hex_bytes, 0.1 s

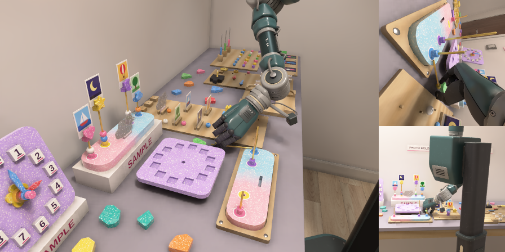R 88 418 601, -57 77 28, -44 0 -90, 11, tips 15 28 124, 16 65 126, 6 44 74, -10 40 66, -21 39 60. Base. Camera 1255, 0 52 86, 100 -1 0

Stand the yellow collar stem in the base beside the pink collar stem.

80A80180B800800800E19800800800800800800800800800800800800800800800800800800
